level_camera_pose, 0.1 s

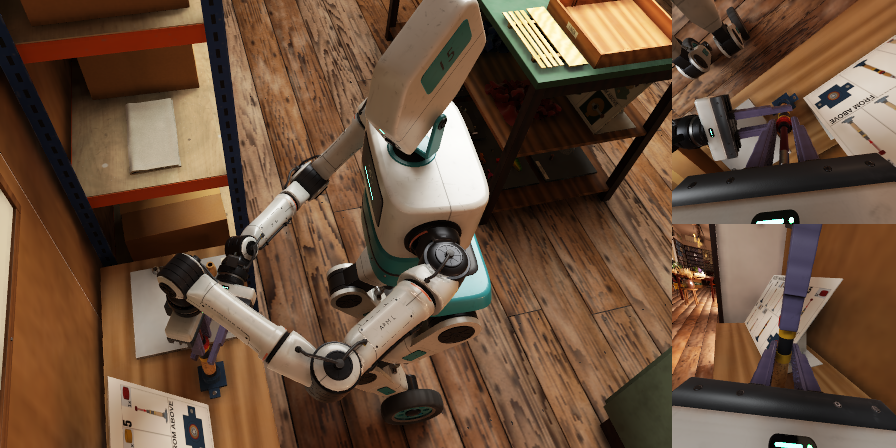R -221 1180 503, -23 17 -96, -97 0 24, 26. L -218 1118 510, 0 100 0, -21 0 -98, 28. Base. Camera 1311, 4 81 59, 100 -5 0
R445795376477517404403500524026 L445779377500600500479500402028 B500500500

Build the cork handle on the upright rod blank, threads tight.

R445795376477517404403500523000 L445779377500600500479500402041
